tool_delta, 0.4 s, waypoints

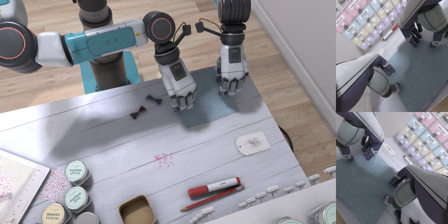R 71 632 395, 1 100 0, 56 0 -83, 32, tips 15 24 122, 21 71 123, 4 71 123, -12 71 120, -28 73 108. L 193 633 443, 0 100 0, -15 0 99, 32, tips 15 -24 122, 21 -71 123, 4 -71 123, -12 -72 120, -28 -73 108. Camera 1405, 4 88 48, 100 -5 0

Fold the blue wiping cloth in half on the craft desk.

R500499504500500500501t500499500i500500500m500500500r500500500 L500501508500500500501t500501500i500500500m500500500r500500500
